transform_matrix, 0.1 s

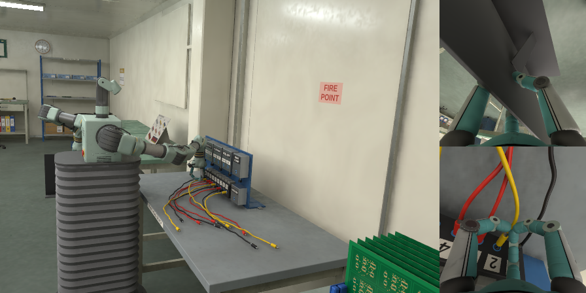R 591 64 41, 4 0 -100, -2 100 0, 2, tips 0 -12 132, 6 6 132, -5 4 133. L -64 678 51, -2 25 -97, 3 -97 -25, 0, tips 0 7 146, 5 -6 146, -4 -6 145. Base. Camera -171 -1944 650, 40 90 -18, 92 -39 6
right matrix: -0.999 -0.024 0.035 0.591 -0.024 1.000 -0.002 0.064 -0.035 -0.003 -0.999 0.041; gripper: 0.002; thumb: 0.000 -0.012 0.132; index: 0.006 0.006 0.132; middle: -0.005 0.004 0.133
left matrix: 0.999 0.033 -0.017 -0.064 0.036 -0.967 0.254 0.678 -0.008 -0.254 -0.967 0.051; gripper: 0.000; thumb: 0.000 0.007 0.146; index: 0.005 -0.006 0.146; middle: -0.004 -0.006 0.145
base: 0.000 0.000 0.000

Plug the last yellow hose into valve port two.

right matrix: -0.999 -0.024 0.037 0.597 -0.024 1.000 -0.002 0.064 -0.036 -0.003 -0.999 0.040; gripper: 0.000; thumb: 0.000 -0.005 0.127; index: -0.003 -0.002 0.124; middle: 0.006 -0.003 0.123
left matrix: 0.999 0.033 -0.016 -0.064 0.036 -0.966 0.256 0.677 -0.007 -0.257 -0.966 0.055; gripper: 0.058; thumb: 0.000 -0.031 0.114; index: -0.035 0.020 0.097; middle: 0.034 0.020 0.099
